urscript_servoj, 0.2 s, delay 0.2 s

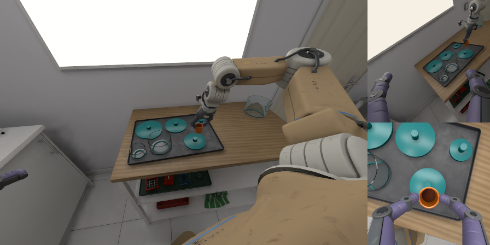R joints 122 63 -118 120 -76 -9 -111, 409 -415 1055, 36 -11 -93, -26 -97 1, 33, tips 0 -25 146, 0 25 146. L joints 74 55 -26 142 -66 -3 -170, 379 125 1303, 56 -77 -30, -82 -44 -38, 126, tips 0 75 146, 0 -74 147. Torso joints 575. Base. Head -38 39. Camera 84 -54 1457, 61 -49 -63, -62 -78 0
servoj([2.1336, 1.0968, -2.0656, 2.0872, -1.3267, -0.1507, -1.9350]) # right
rq_move(188) # right
set_thumb([0.000, -0.025, 0.146]) # right
set_index([0.000, 0.025, 0.146]) # right
servoj([1.3000, 0.9615, -0.4453, 2.4729, -1.1597, -0.0500, -2.9745]) # left
rq_move(0) # left
set_thumb([0.000, 0.075, 0.146]) # left
set_index([0.000, -0.074, 0.147]) # left
set_torso([0.575])
set_base([0.000, 0.000, 0.0000])
set_head([-0.6707, 0.6741])

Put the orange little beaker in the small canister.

servoj([2.0510, 0.8358, -1.9864, 1.9693, -1.2361, -0.0817, -2.0095]) # right
rq_move(219) # right
set_thumb([0.000, -0.019, 0.144]) # right
set_index([0.000, 0.017, 0.144]) # right
servoj([1.3005, 0.9632, -0.4437, 2.4751, -1.1591, -0.0482, -2.9726]) # left
set_base([0.000, 0.000, -0.0001])
